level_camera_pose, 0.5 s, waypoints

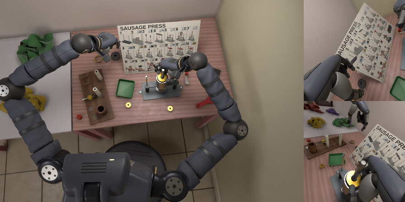R 44 926 369, -23 93 -30, -72 4 69, 23, tips 17 20 107, 17 72 108, 6 45 63, -10 43 56, -22 42 51. L -185 887 484, 1 100 -1, -61 0 -79, 35, tips 15 -12 124, 15 -81 125, 6 -43 74, -10 -40 66, -22 -39 60. Base. Camera 1869, 0 96 27, 100 0 0
R511731342477593470428504569023t500500500i500500500m500500500r500500500l500500500 L454722371501600499439500421035t500500500i500500500m500500500r500500500l500500500 B500500500

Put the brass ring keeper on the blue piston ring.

R511731342476593471428503569029t499495500i499505500r500499500l501499501 L454722371502600498439500421035t500499499
